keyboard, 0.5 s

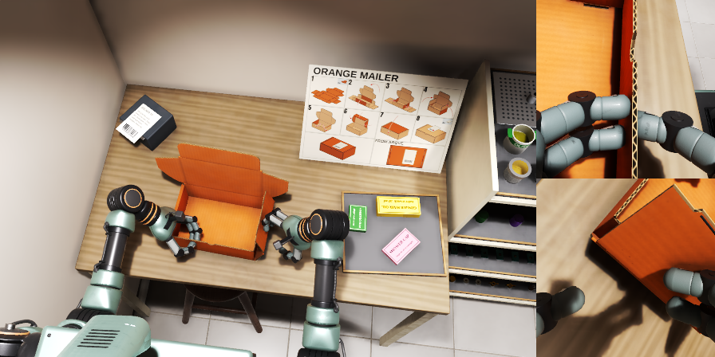R 12 1291 430, -51 85 15, -46 -42 78, 54, tips 0 -37 135, 12 33 135, -12 36 136. L -198 1342 434, 66 71 -24, -21 -13 -97, 0, tips 0 10 128, 12 -5 130, -12 -6 130. Base. Camera 1398, 0 91 42, 100 0 0

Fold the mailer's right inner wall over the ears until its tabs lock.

R> a46 f23 w37 i22 q31 j2 z2 index 0 3 1
